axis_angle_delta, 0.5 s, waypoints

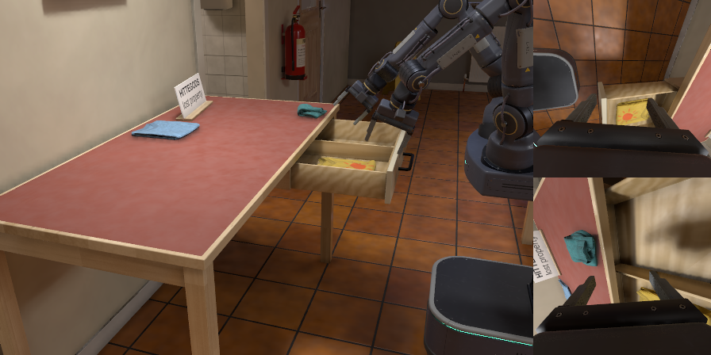R 624 -198 834, 65 4 -76, -76 0 -65, 97. L 418 280 883, 32 -18 -93, 95 0 32, 90. Base. Camera 261 1709 1364, 32 -87 -38, -94 -34 -2

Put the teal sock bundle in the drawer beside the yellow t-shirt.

right position: 6.7 -4.3 0.2; rotation: -0.20 -0.97 -0.13 9.3; gripper: 10.0
left position: -5.0 7.3 0.6; rotation: 0.19 -0.98 -0.04 0.7
base: 0.0 0.0 0.0
